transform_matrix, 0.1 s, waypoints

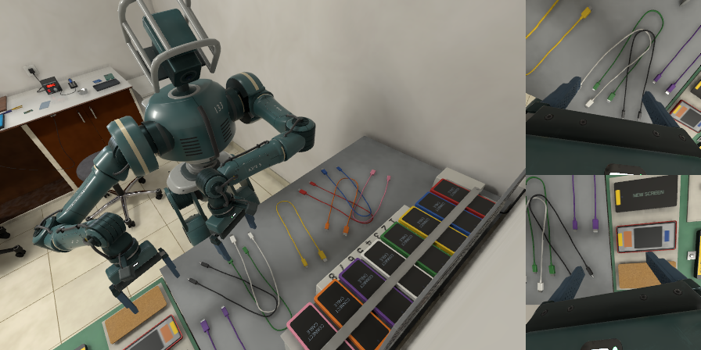R 381 -346 127, 34 6 -94, 15 -99 0, 110. L 413 -100 144, 20 7 -98, 32 -95 0, 110. Base. Camera 834 -258 766, -63 40 -66, 61 79 -10
right matrix: 0.929 0.153 0.337 0.381 0.142 -0.988 0.056 -0.346 0.341 -0.004 -0.940 0.127; gripper: 0.110
left matrix: 0.928 0.316 0.197 0.413 0.309 -0.949 0.068 -0.100 0.209 -0.002 -0.978 0.144; gripper: 0.110
base: 0.000 0.000 0.000

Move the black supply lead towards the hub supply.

right matrix: 0.929 0.153 0.336 0.382 0.142 -0.988 0.056 -0.345 0.341 -0.004 -0.940 0.127; gripper: 0.070
left matrix: 0.928 0.316 0.196 0.414 0.308 -0.949 0.068 -0.100 0.208 -0.003 -0.978 0.143; gripper: 0.070
